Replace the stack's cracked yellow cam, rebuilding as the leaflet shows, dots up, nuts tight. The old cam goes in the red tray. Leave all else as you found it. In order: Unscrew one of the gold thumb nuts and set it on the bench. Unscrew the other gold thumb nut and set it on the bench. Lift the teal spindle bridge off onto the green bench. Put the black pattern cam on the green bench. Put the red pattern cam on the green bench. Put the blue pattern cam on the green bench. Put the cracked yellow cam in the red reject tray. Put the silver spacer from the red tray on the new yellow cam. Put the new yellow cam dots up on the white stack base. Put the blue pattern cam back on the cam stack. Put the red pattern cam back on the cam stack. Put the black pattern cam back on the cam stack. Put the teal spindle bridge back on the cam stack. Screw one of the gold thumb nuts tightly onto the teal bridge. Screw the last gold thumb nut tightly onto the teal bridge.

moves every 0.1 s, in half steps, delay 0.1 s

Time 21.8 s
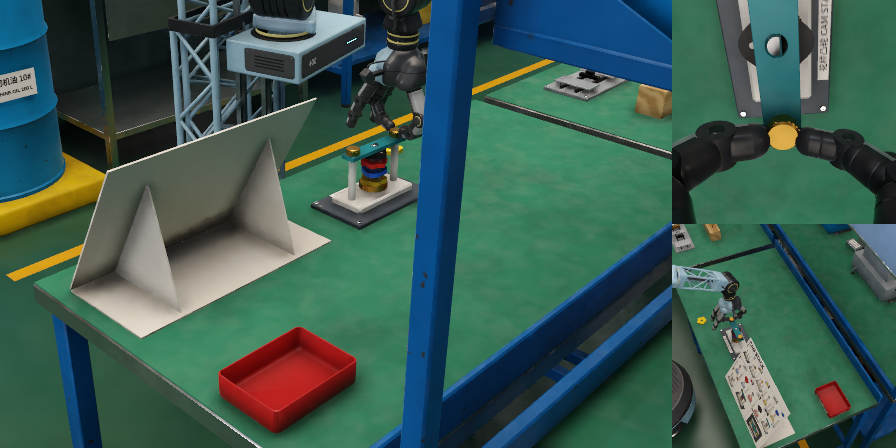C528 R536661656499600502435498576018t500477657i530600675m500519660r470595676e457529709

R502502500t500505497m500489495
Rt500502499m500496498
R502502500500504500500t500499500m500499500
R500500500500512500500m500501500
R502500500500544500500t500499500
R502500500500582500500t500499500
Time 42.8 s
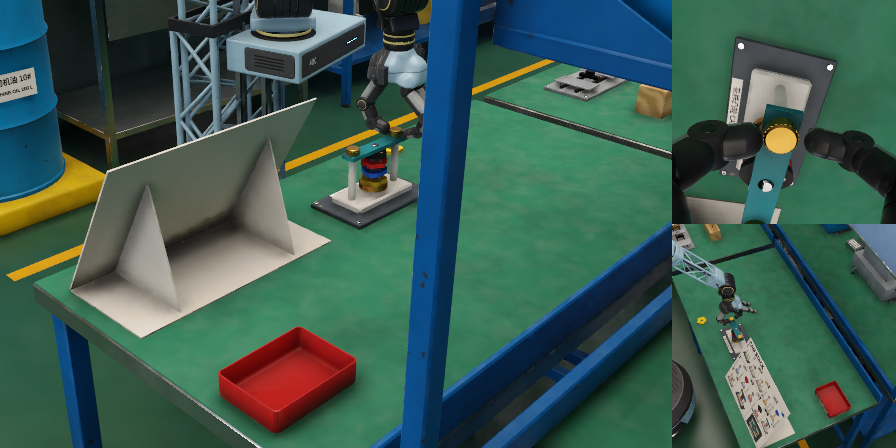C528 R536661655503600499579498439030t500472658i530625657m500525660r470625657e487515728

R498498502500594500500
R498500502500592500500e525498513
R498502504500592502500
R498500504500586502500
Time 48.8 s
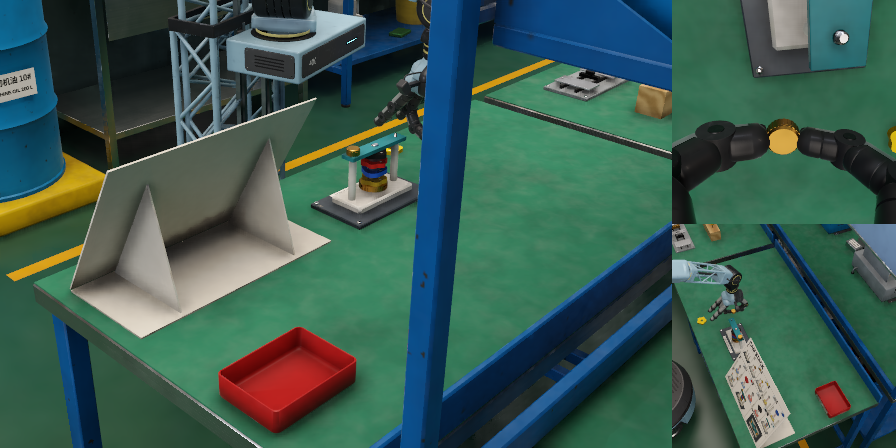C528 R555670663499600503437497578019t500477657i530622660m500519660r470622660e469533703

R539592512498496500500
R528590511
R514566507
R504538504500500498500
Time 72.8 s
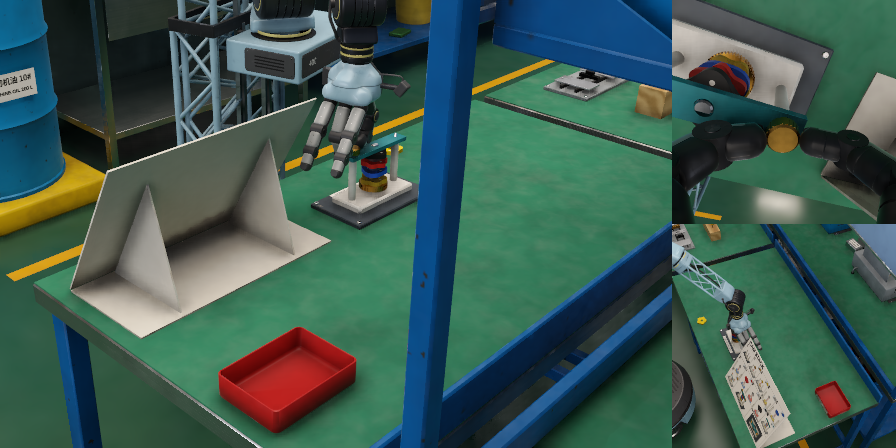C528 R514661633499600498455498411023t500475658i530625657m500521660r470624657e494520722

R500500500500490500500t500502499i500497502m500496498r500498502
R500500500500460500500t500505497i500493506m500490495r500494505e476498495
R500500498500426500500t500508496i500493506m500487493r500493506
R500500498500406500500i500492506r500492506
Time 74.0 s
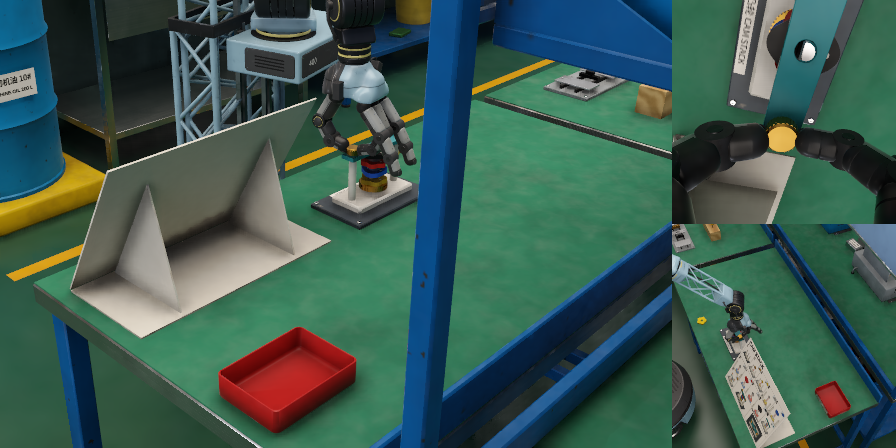C528 R515661632503600499590497456019t500477657i530601674m500518659r470602673e476521717

R502502500500404500500
R502502500500424500500i500498500r500496502
R502502498502460500500
Ri500497501r500499500
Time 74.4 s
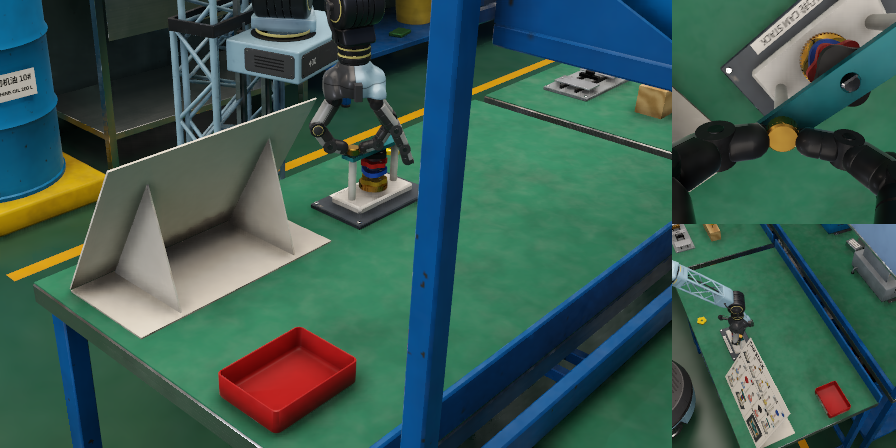C528 R515661632503600500599497515018t500477657i530597675m500519659r470596676e469523715

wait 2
Rt500504498m500493497r500499500
Rt500500499i500501499m500499500r500499500
R500500498500504500500t500499500m500501500
R500500498500512500500
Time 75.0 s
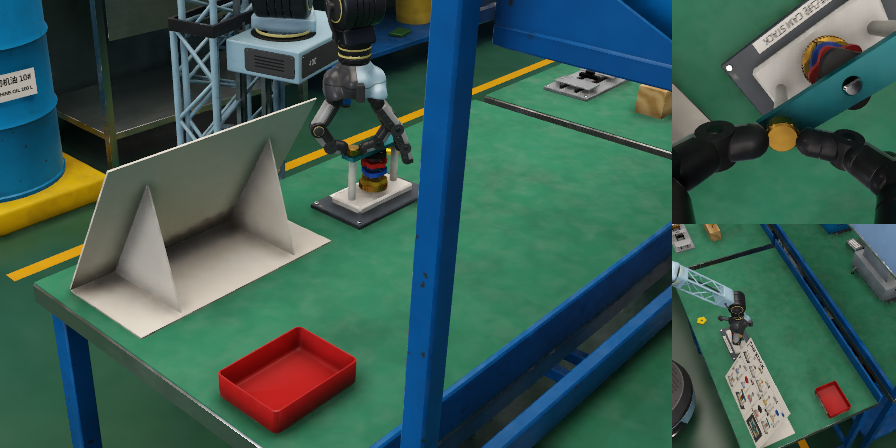C528 R515661632503600501599497516020t500476657i530595676m500519659r470594676e469524714

R500500500500542500500t500499500i500501500
R500500500500576500500m500501500e524490511
R500500500500594500500t500495500m500504500
R498500500500598500500
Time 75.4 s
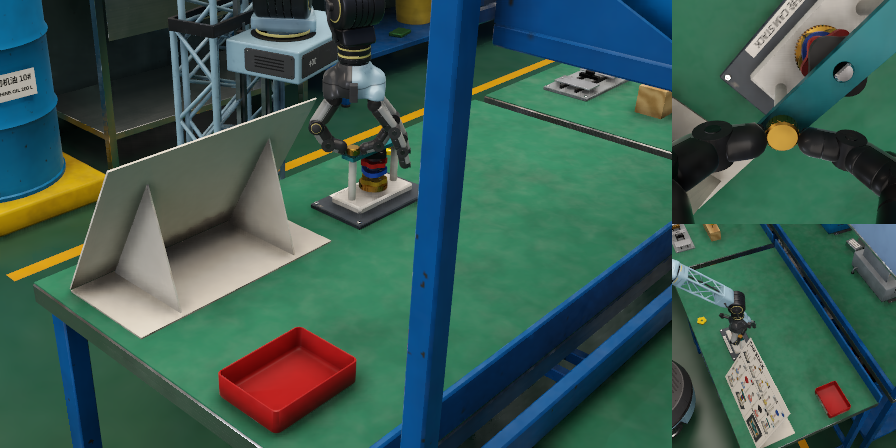C528 R515661632503600500599497488023t500475657i530597675m500521659r470594676e472523715

R498500500500598500500m500502500
R498498502500598500500t500499500i500511494m500501500r500511495
R498500502500598500500t500501500i500517490m500501500r500517491
R498500502500598500500i500516490r500521488
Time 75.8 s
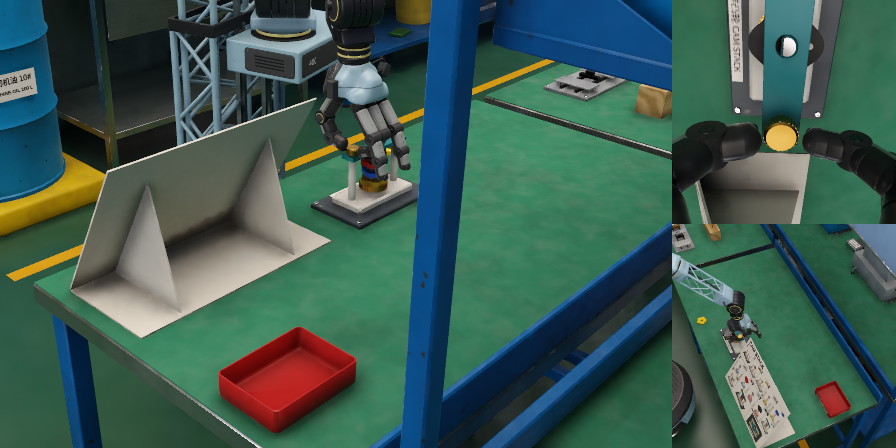C528 R514661632502600498568497427030t500471657i530599674m500524660r470596675e480521718

R498500502500598500500t500501501i500515489r500518488
R498500504500598500500i500512491r500514490e532496511
R500500504500596500500m500501500r500508493
R500500502500596500500i500505496r500504496
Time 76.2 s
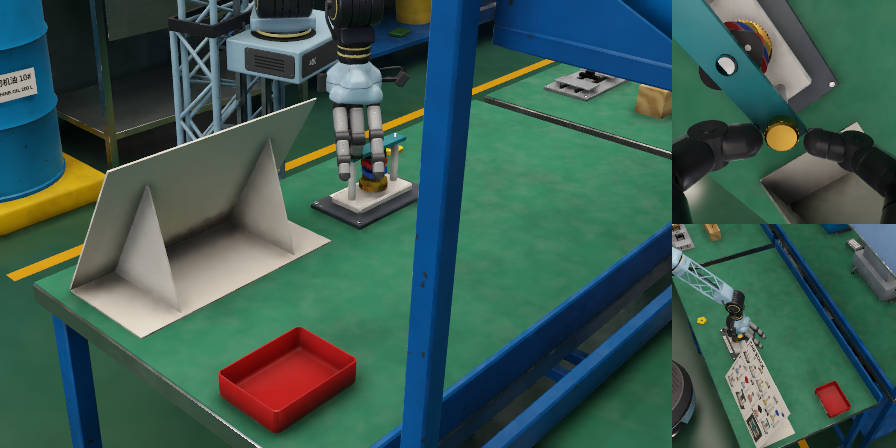C528 R514661632501600498504497400030t500472658i530619661m500525660r470620661e487520721

R500500502500576502500i500503498r500503497
R500500502500540502500r500503497
Rr500503497
Rr500503497
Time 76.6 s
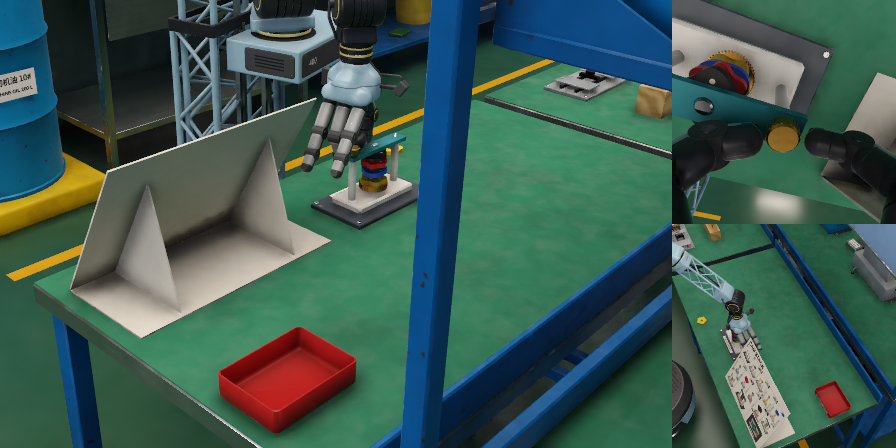C528 R514661633499600498454498411030t500472658i530625657m500526660r470621661e493520722

Rr500503497
Rt500504500m500497500r500506495
R500500498500498500500t500505500m500495500
hold
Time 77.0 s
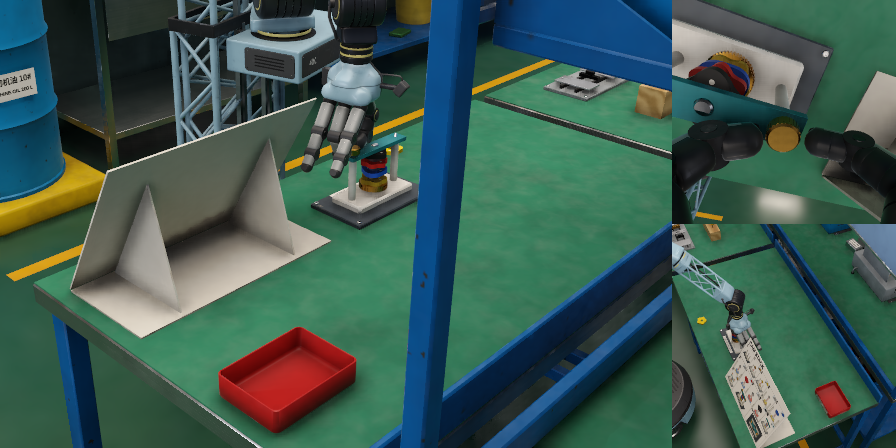C528 R514661633499600498454497411029t500473658i530625657m500525660r470619662e493520722

R502500498500498500500t500499500m500495500
Rt500500499m500499499r500501499
R500500500500498500500t500503497i500498502m500495497r500498501
R500500500500476500500t500507496i500494505m500490495r500494505
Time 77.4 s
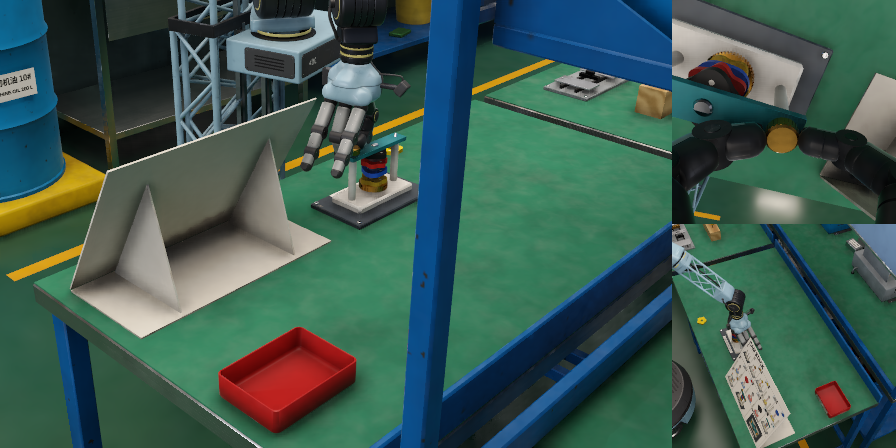C528 R514661632499600498455497411023t500474658i530625657m500520660r470624658e493520722

R500500498500440500500t500508496i500491508m500488494r500492507
R500498498500414500500t500509497i500492507m500488495r500493505
R500498498500404500500i500492506m500488495r500494504
R500500498500402500500i500492506r500495503e453502488
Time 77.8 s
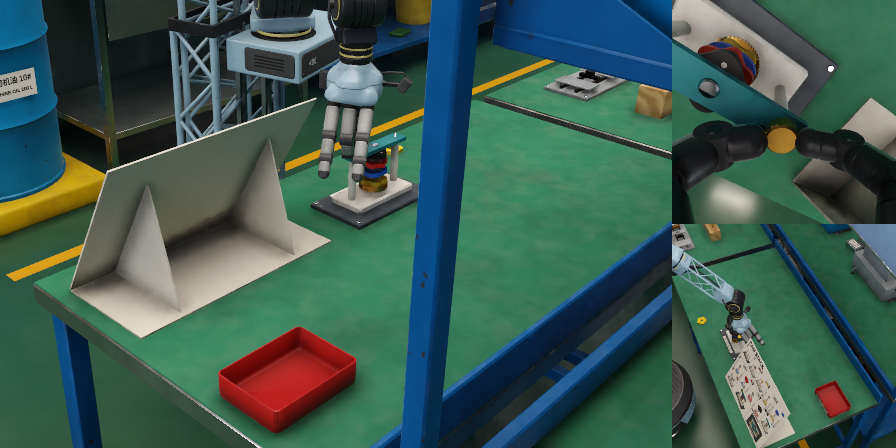C528 R514661632500600497489497401019t500476657i530617664m500518658r470614666e490520721

R500500498500402500500r500492505
R502500498500402500500t500509496i500498501r500492505
R502500498500402500500r500492504
R502502498500402500500
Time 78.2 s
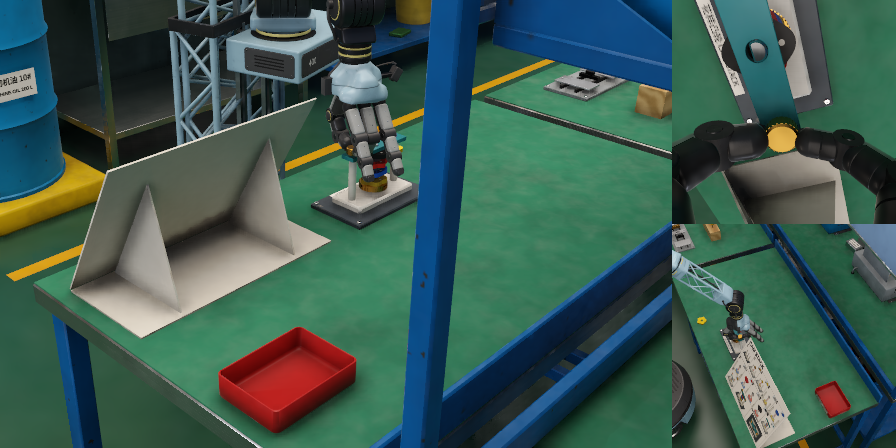C528 R514661632501600497556497417019t500476657i530608670m500518659r470606671e481520719

R502502498502404500500i500497502r500496502
R502502498502404500500i500495503r500495502
R502502498500402500500r500494503
R502500498500408500500e457514484
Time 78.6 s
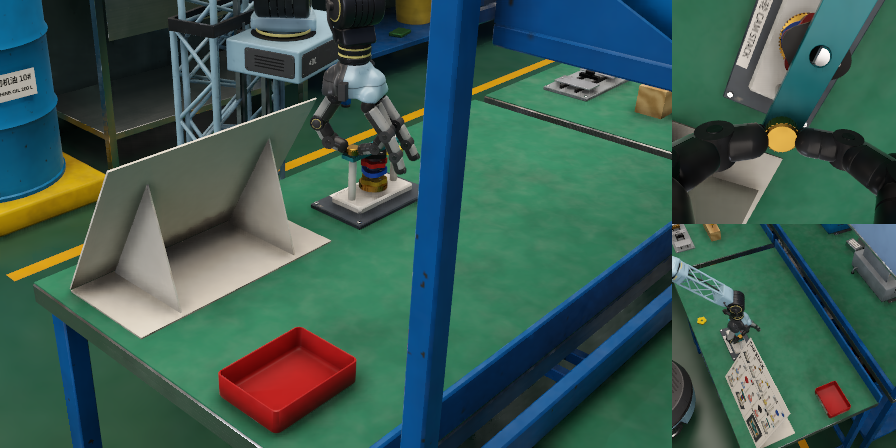C528 R515661632502600499596497472019t500476657i530606672m500518659r470599674e474522716

R502502500500442500500
R502502500500478498500i500498501
hold
hold
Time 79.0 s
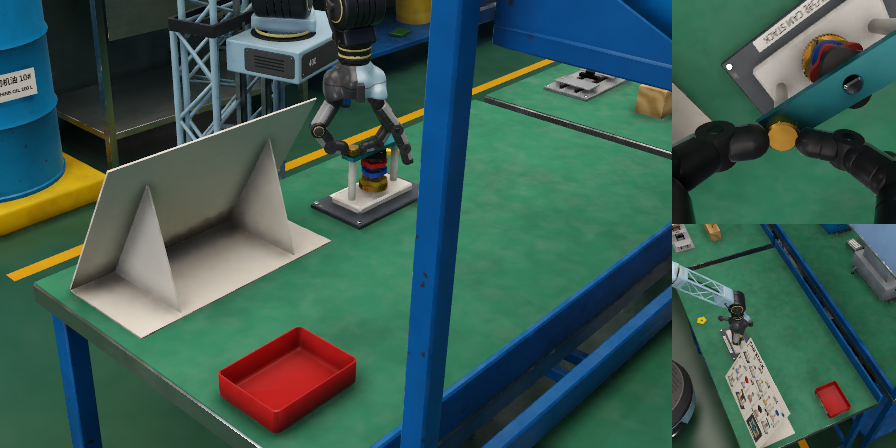C528 R515661632503600500599497516018t500477657i530603673m500519659r470595677e468524714

Rt500506498m500491496
R502500500t500502499m500497499
R502500500502504500500t500499500i500501500m500500501
R500500500500510500500m500501500
R500500500500542500500t500499500
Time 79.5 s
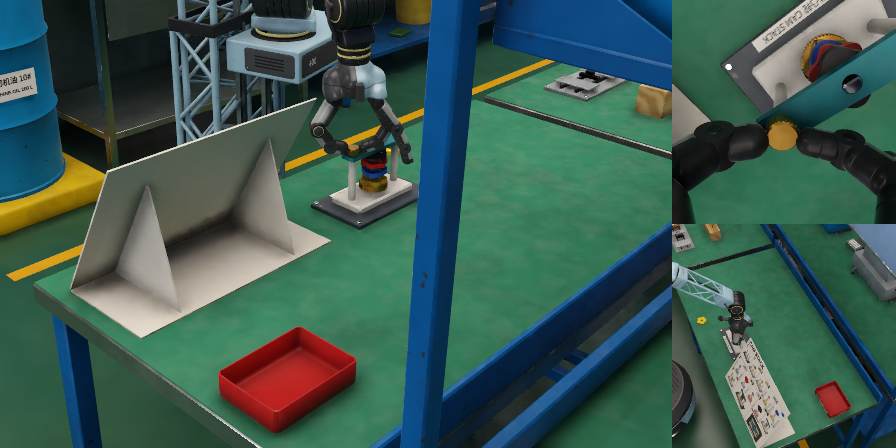C528 R515661632503600500599497515020t500476657i530602674m500519660r470594677e468524714

R500498500500576500500t500499500i500499500m500501499
R500500500500594500500t500497500i500500499m500503499
R498500500500598500500t500496500i500500499m500504500
R496500500502598500500i500501500m500503500
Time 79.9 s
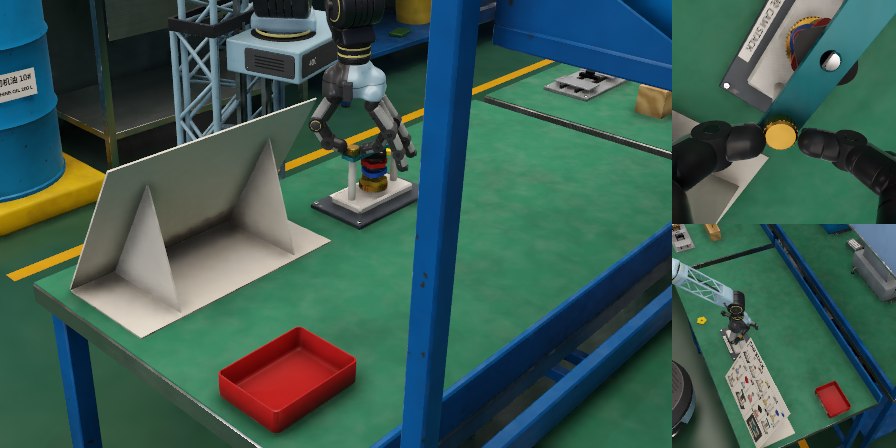C528 R515661632503600499596497471024t500474657i530601674m500521659r470594677e473522716

R498500500500598500500i500502499r500502499
R498500502500598500500t500500501i500511493m500501500r500516491
R498500504500598500500i500513491m500501501r500517491
R498500502500598500500i500515489m500502501r500516490e534496511
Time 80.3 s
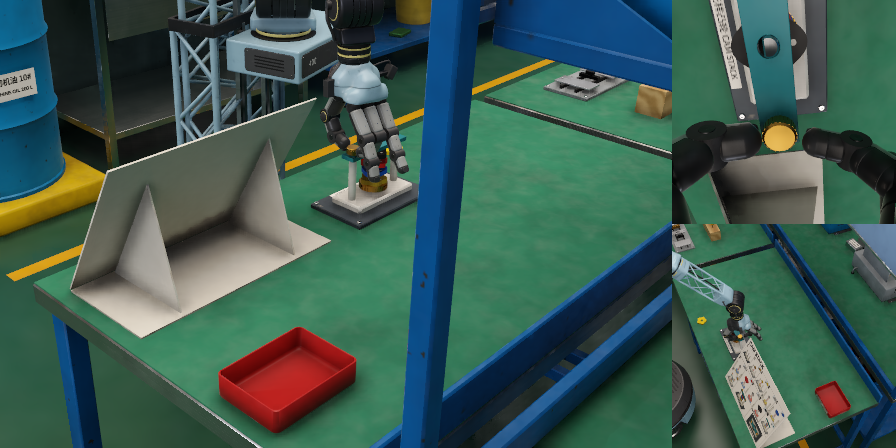C528 R514661632502600498554497416029t500471657i530603673m500524659r470598675e482520719

R500500502500598500500t500501500r500516489
R500500502500596500500r500513490
R500500504500596500500i500506496
R500500502500576500500r500503497
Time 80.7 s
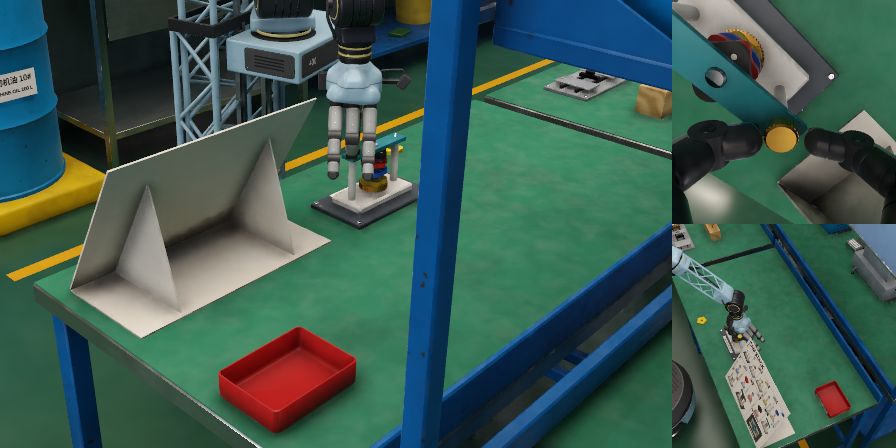C528 R514661632500600497487497401030t500472658i530614666m500525660r470621660e489520721

R500498500500540500500i500510491r500504496
hold
hold
hold
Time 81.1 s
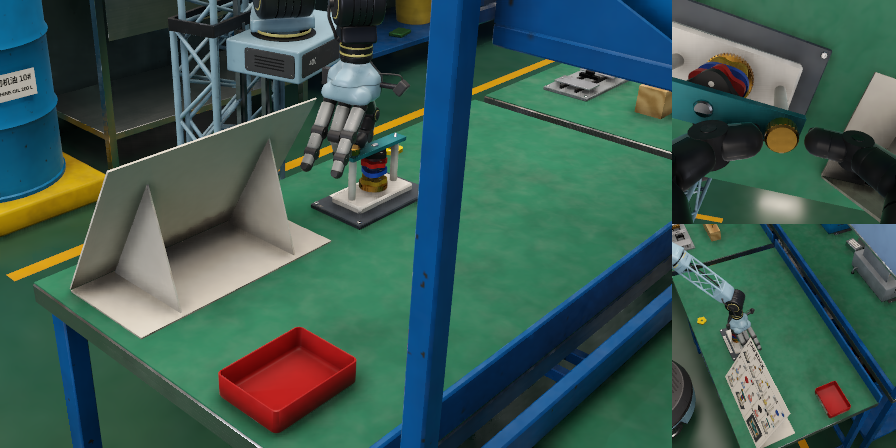C528 R514661632500600497453497412030t500472658i530622659m500526660r470621660e494520722

R500502502t500504500m500497500r500504497
R498502502500498500500t500505500m500495500
hold
R500500500500498500500t500500501m500495500
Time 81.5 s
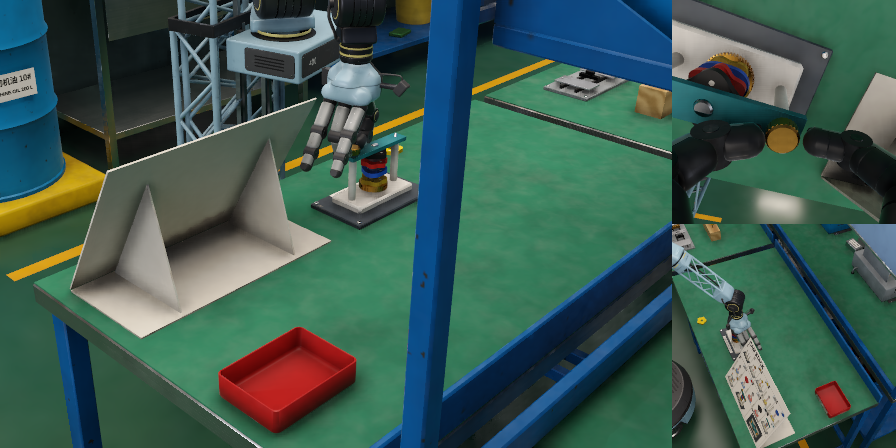C528 R514661633500600497454497411026t500475658i530625657m500523660r470623658e493520722

Rt500500499i500499501m500499499r500499500
R500500498500492500500t500503498i500496504m500494497r500495504
R500500498500460500500t500507496i500493506m500489494r500493506
R500500498500424502500t500508496i500493506m500488494r500492506
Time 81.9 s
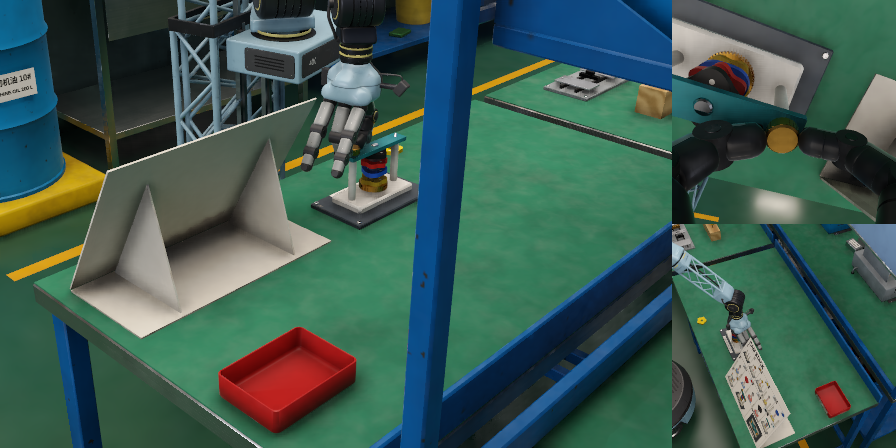C528 R514661633500600497456497410022t500475658i530624658m500520660r470622659e493520722

R500500498500406502500t500509496i500492506m500487494r500492506e457500488
R500500498500402500500i500492506r500492506
R500500498500402498500i500492506m500488495r500492505
R502500498500402500500t500509496i500492505r500492505
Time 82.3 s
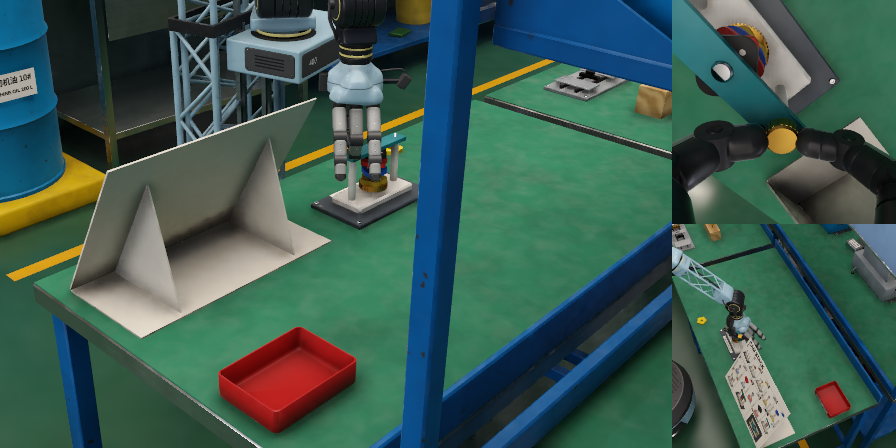C528 R514662632500600497515497401019t500476657i530614665m500519659r470613666e486520720

R502500498500402500500i500492505r500492505
R502500498500402500500i500492505r500492505
R502500498500404500500i500492505r500492504
R502500498500404500500i500493504r500493504
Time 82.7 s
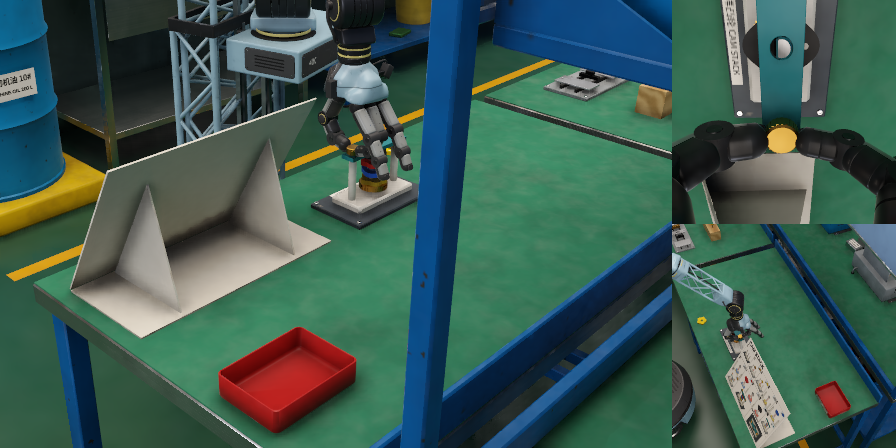C528 R514661632502600498576497435019t500476657i530605671m500519659r470604672e478521718

R502502498502402500500i500496502r500494503
R502502500502402500500e455516480
R502500500500424500500
R502500498500462500500i500498500
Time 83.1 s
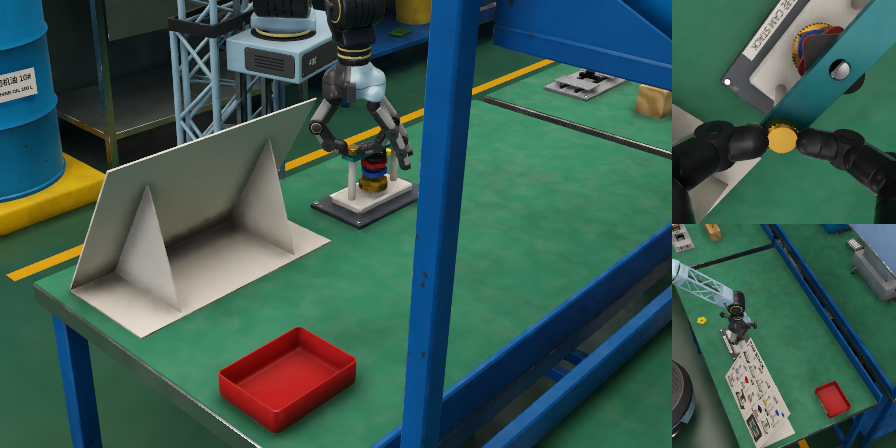C528 R515661632503600500600497499019t500477657i530598675m500519659r470596676e470523715

R502500498500490500500
Ri500498501r500499500
Ri500498501
Rt500504498i500499500m500493497
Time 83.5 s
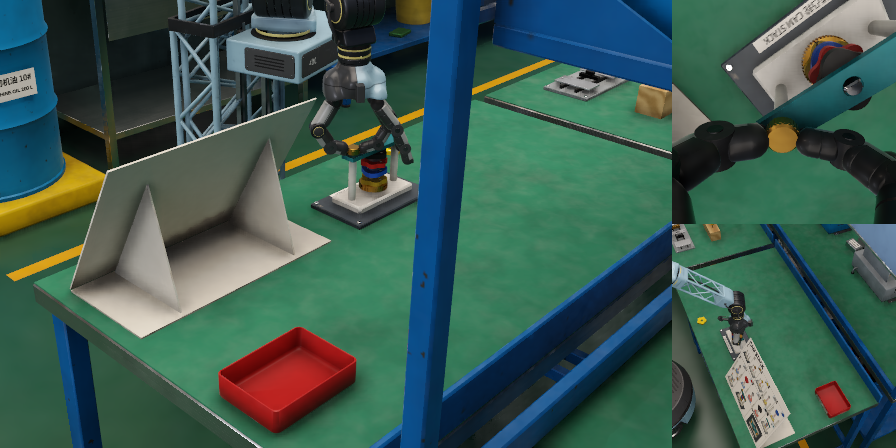C528 R515661632503600500599497516019t500477657i530596675m500519659r470595676e468524714

Rt500499500i500500499m500499500r500501500
R502500498500504500500i500501499m500501500
hold
R500500500500524500500t500499500i500501500m500501500
R500498500500560500500
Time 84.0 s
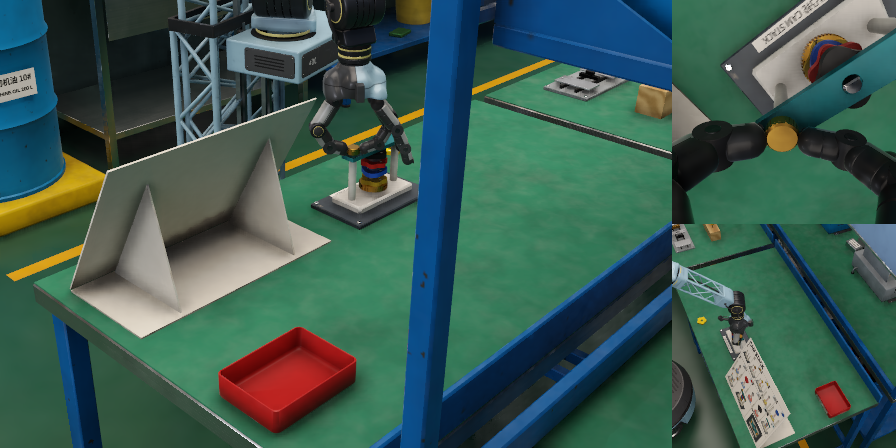C528 R515661632503600500599497515022t500475657i530596675m500520660r470595676e468524714

R500498500500588500500t500496500m500504500
R498500500500598500500t500495500
R498502502502598500500m500503500
R498500502500598500500t500499500i500506497r500507496
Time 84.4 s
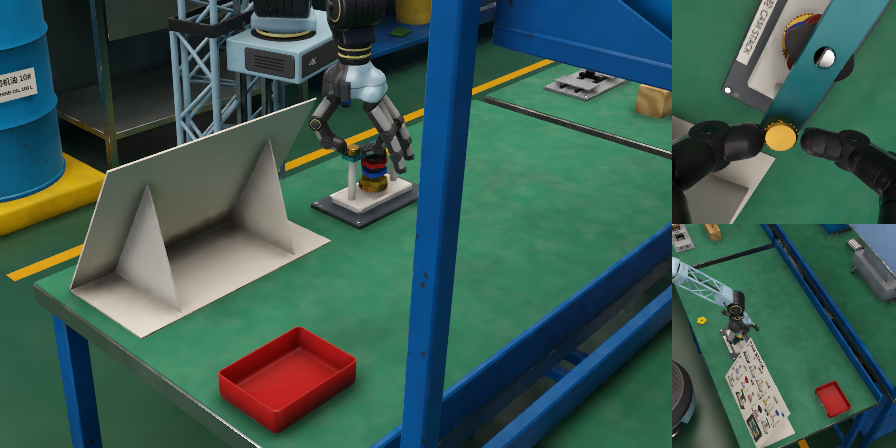C528 R515661632503600499593497463028t500472657i530597675m500523660r470595676e475522716

R498498500500598500500t500501500i500517491m500501500r500517491
R498498502500598500500i500520488r500522486e533494513
R498500502500598500500i500517488r500519487
R498502502500596500500i500512491r500511491
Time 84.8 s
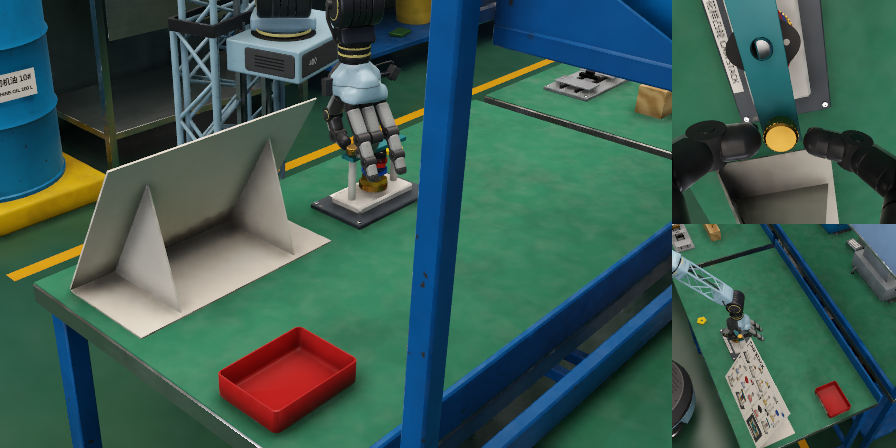C528 R514661632502600498546497411030t500471657i530611668m500525660r470612668e482520719

R500500502500596500500i500508493r500510492
R500500502500598500500i500505496r500508493
R500500502500592500500r500505496
R500500502500558500500i500504496
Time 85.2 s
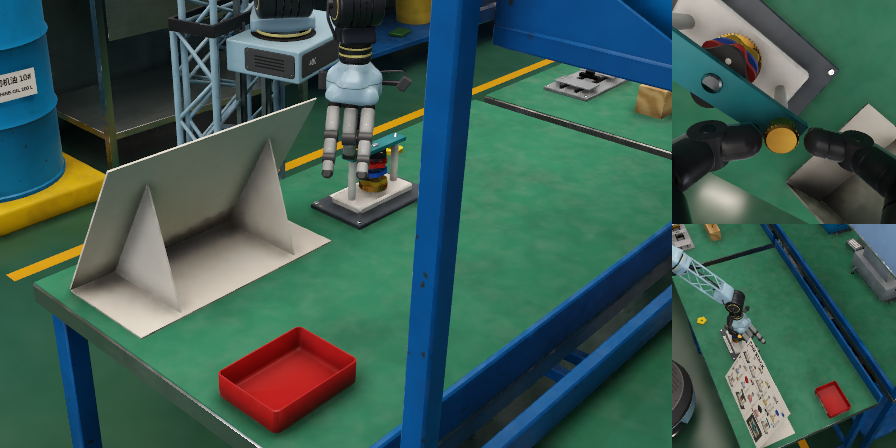C528 R514661632500600497478498402030t500472657i530622660m500525660r470623659e490520721

Ri500503497
Ri500503497r500501499
Ri500504496
Rt500502501i500503497m500498500
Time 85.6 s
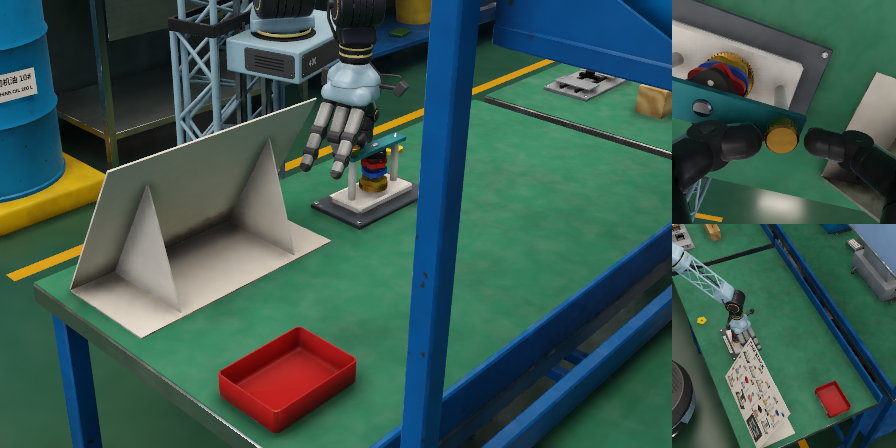C528 R514661633500600498454498411030t500472657i530622660m500525660r470623659e493520722

Rt500505501m500495500
hold
Rt500504500m500495500
R500498500500498500500t500500499i500503497m500499499r500501499
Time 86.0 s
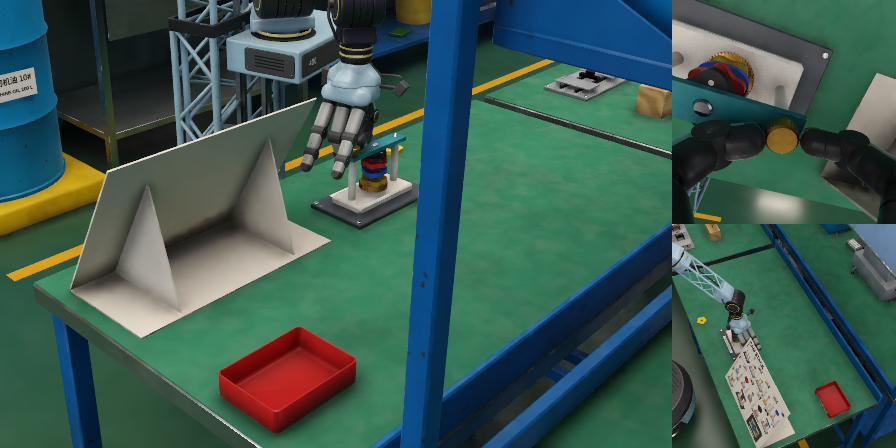C528 R514661633499600498454498411024t500475658i530621660m500521660r470623659e493520722

Rt500503498i500501499m500494497r500499501
R500500500500492500500t500506496i500497502m500489494r500495504
R500500500500460500500t500508496i500494505m500488494r500492507
R500498498500424500500t500509496i500493505m500487494r500491507
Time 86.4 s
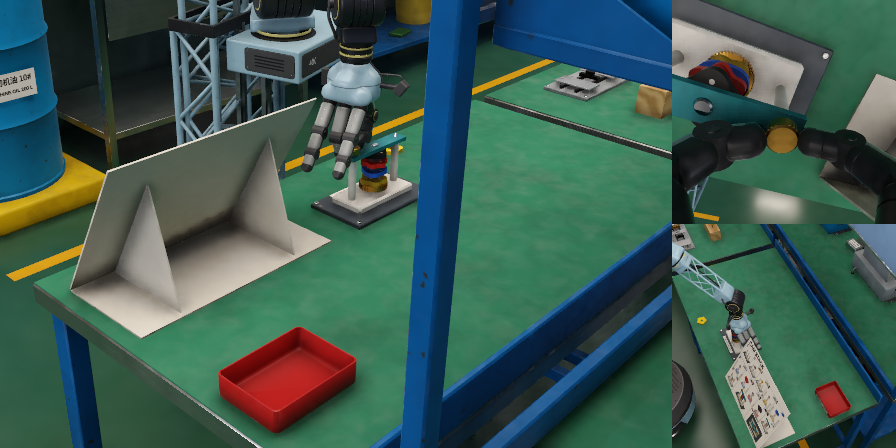C528 R514661633499600498456498410021t500475658i530618663m500519659r470621660e493520722

R500498498500406500500i500495503r500492506e458500490
R502498498500402500500t500509496i500496503m500487494r500492506
R502500498500402500500i500493504r500493505
R502500498500402500500i500493504r500495503
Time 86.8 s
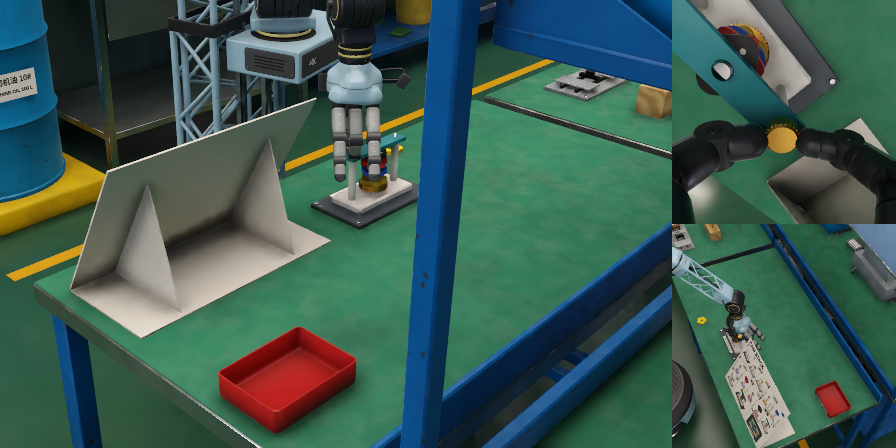C528 R514661632501600498515497401019t500476657i530610668m500519659r470611668e486520720

R502500498500402500500i500496502r500499501
R502500498500402500500i500495502
R502500500500404500500i500495503r500499501e455508486
R504500500500404500500i500494503r500499501
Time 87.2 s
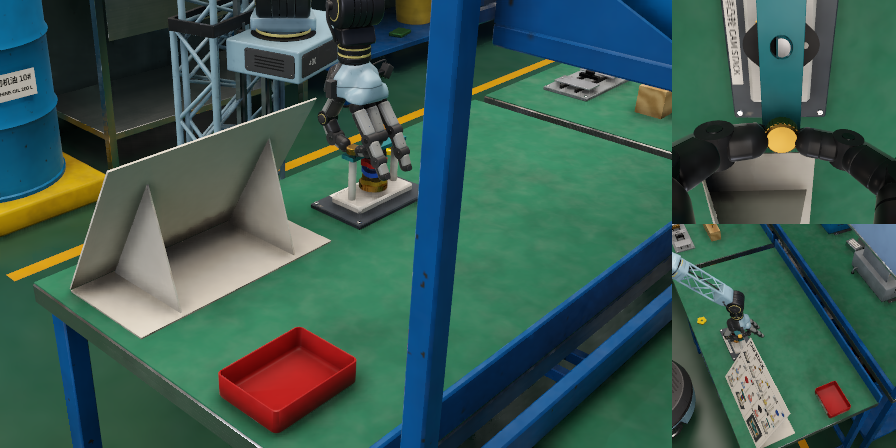C528 R514661632502600498576497435019t500476657i530603672m500518659r470608670e479521718

R502500500500402500500i500495502r500500499
R502500500500402500500
R502500500500424500500i500497501
R502500498500462500500
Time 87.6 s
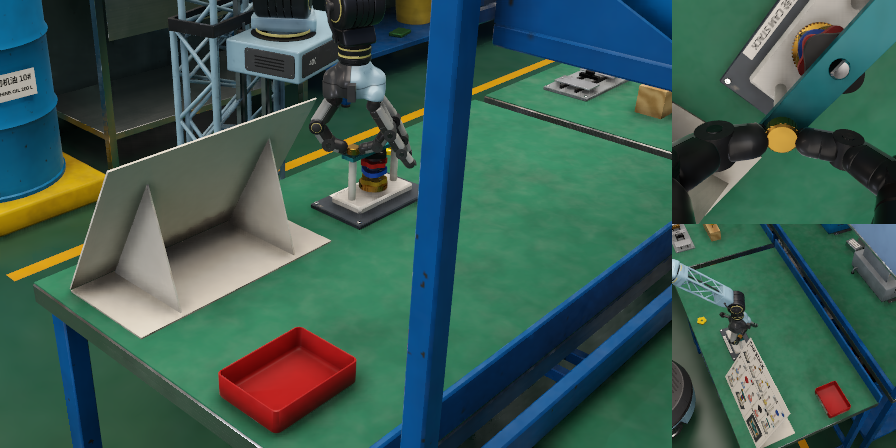C528 R515661632503600500600497499019t500476657i530596676m500518659r470604673e470523715

R502500500500490500500
hold
hold
Rt500504498m500493497r500503498
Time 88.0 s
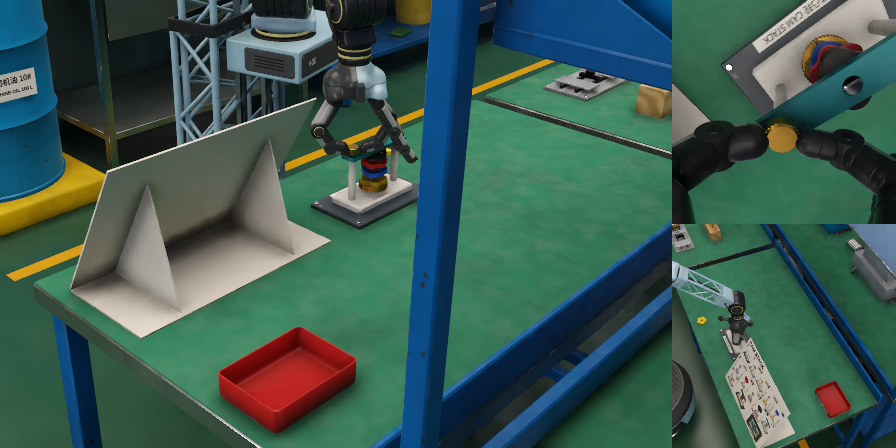C528 R515661632503600500599497516019t500477657i530595676m500518659r470602674e468524714

R500498500t500499500m500499500r500501500
R500498500500504500500m500501500
R500498500500510500500
R500498498500542500500t500499500
R500498498500576500500i500502499m500501500
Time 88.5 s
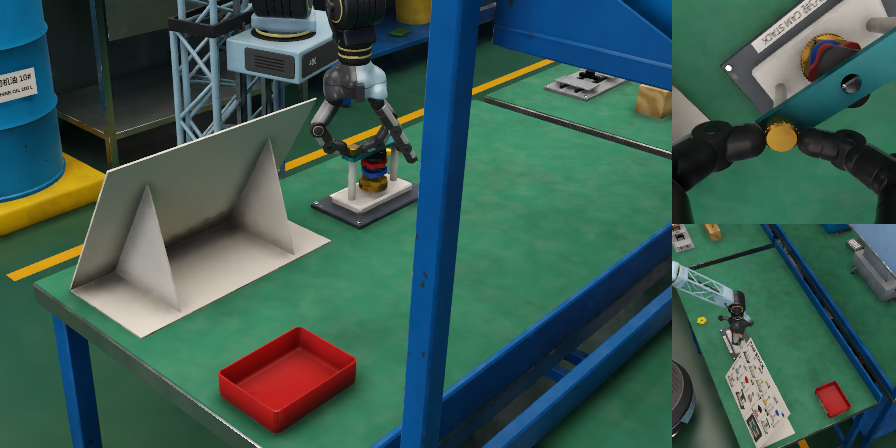C528 R515661632503600500599497513022t500475658i530595676m500520660r470602674e469524714

R500498500500594500500t500496500i500506497m500505500r500504498
R498500502500598500500t500496500
R498500502500598500500i500504498m500503500e533492513
R498500502500598500500t500499500i500508496m500501500r500506496
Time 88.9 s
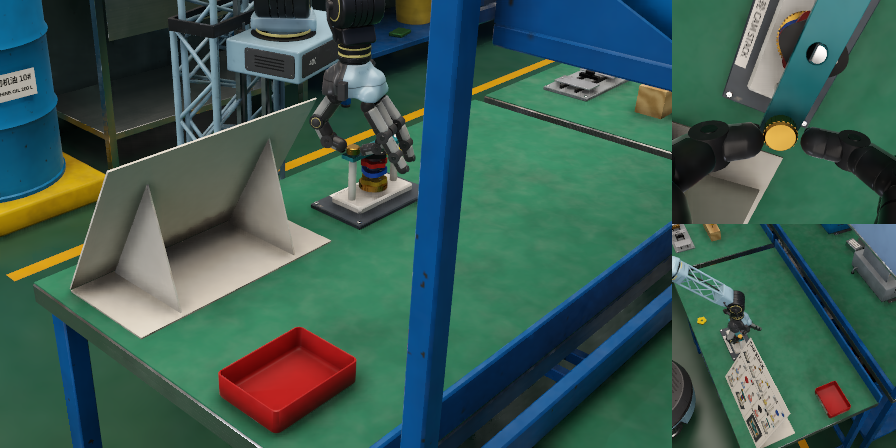C528 R515661632503600499589497454029t500472658i530599674m500524660r470605672e476522717

R496500500500598500500t500501500i500514492r500507495
R498500500500596500500i500518488m500501500r500513490
R500500502500596500500i500515489r500509493
R498500504500598500500i500511492r500509493
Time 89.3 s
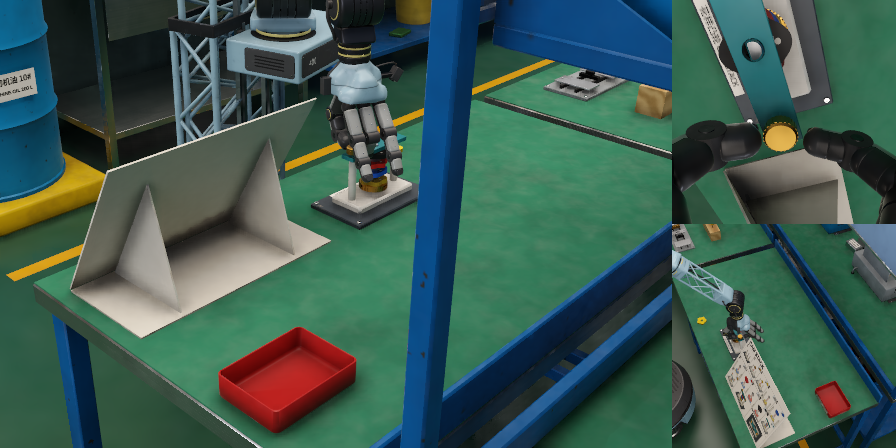C528 R514661632501600497538497408030t500471657i530613666m500525660r470609669e483520719

R498500504500598500500i500506495r500514488
R500500502500596500500i500504497
R500500502500576500500
R500500502500540500500r500509492
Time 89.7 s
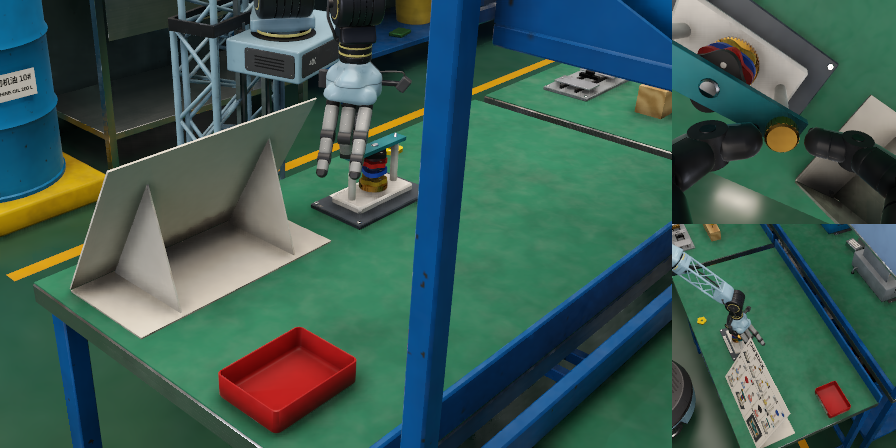C528 R514661632500600498470498405030t500472657i530623658m500525660r470617663e492520722

hold
Rr500505496
Rr500503497
Rt500503500m500497500r500501499
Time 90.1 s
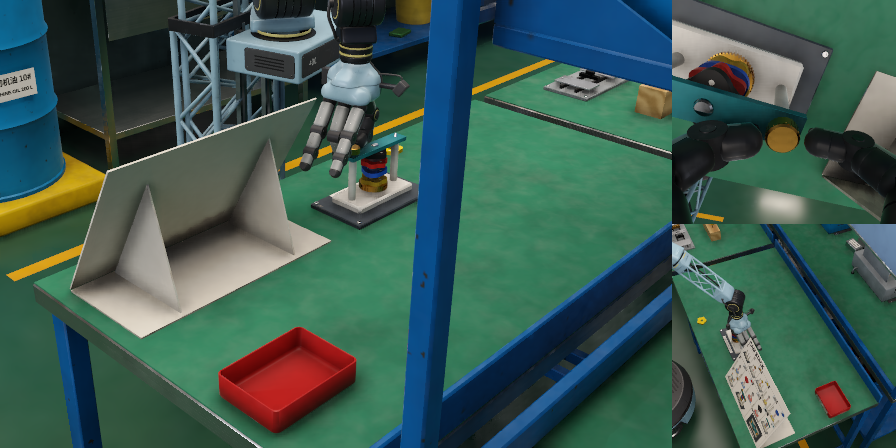C528 R514661633499600498453498412030t500472657i530625657m500525660r470623658e494520722

R500500498500498500500t500505500m500495500
hold
R500502498500498500500t500504500m500495500
R500500500t500499500m500499500
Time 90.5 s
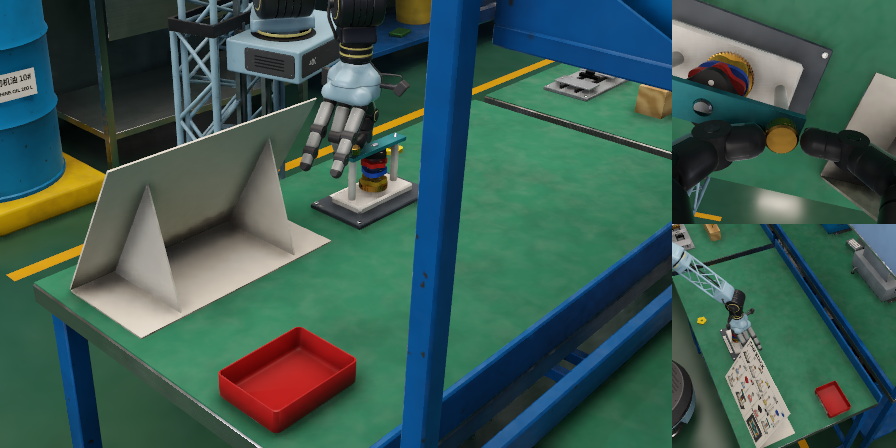C528 R514661632499600498454498411023t500475658i530625657m500522660r470625657e494520722

R500500500500498500500t500502499i500498502m500495498r500497503
R500500498500476500500t500505497i500494505m500491495r500493506
R500502498500440500500t500508496i500491507m500488493r500493506e472500491
R500500498500412500500i500492507m500489494r500492506
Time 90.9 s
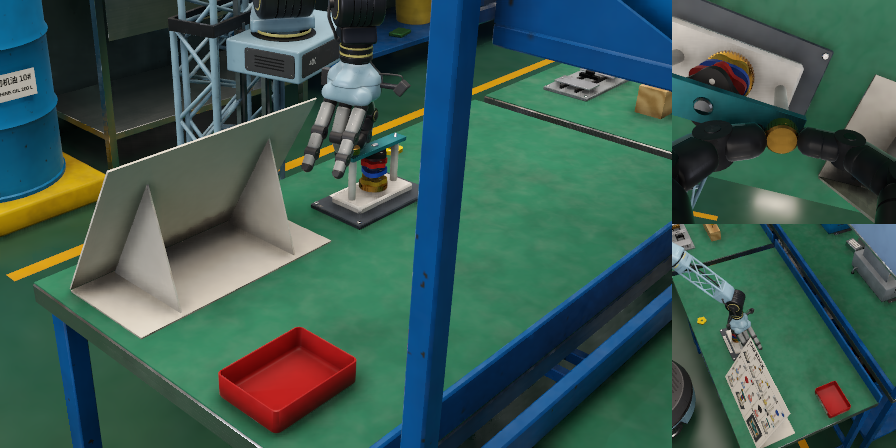C528 R514661632499600498460498408021t500475657i530623659m500519659r470622659e493520722

R500500498500404500500t500509497i500492506m500488495r500492506
R502500498500402500500i500492506r500492506
R502500498500402500500i500492505r500492505
R500500496500402500500t500509496i500492505r500492505
